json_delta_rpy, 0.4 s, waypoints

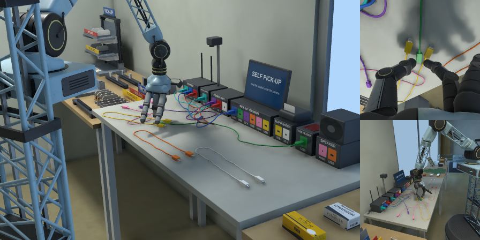R 632 -13 49, -3 6 -100, -94 -34 1, 17, tips 0 -21 175, 30 125 157, 0 19 178, -30 125 157. Base. Camera -932 -1194 705, 78 53 -33, 55 -83 -4

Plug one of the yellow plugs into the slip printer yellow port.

{"arm": {"position": {"x": -0.2, "y": 0.3, "z": -15.9}, "rotation": {"roll": 0.0, "pitch": -0.1, "yaw": 0.0}, "grip": 0.04, "thumb": {"thumb_x": 0.0, "thumb_y": 5.2, "thumb_z": 0.0}, "index": {"index_x": 0.0, "index_y": -0.9, "index_z": 1.0}, "middle": {"middle_x": 0.0, "middle_y": -6.4, "middle_z": 0.0}, "ring": {"ring_x": 0.0, "ring_y": -0.7, "ring_z": 0.2}}}
